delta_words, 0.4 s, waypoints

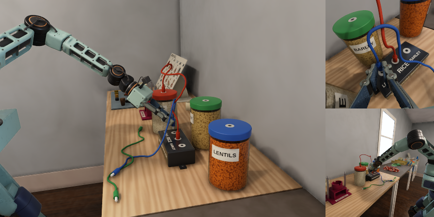R 11 371 970, 74 62 -24, -31 0 -95, 14. Base. Camera 487, -1 32 95, 100 4 0

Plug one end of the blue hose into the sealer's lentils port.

R right 1 down 4 near 1 tipaway 0 close 14 B500500500
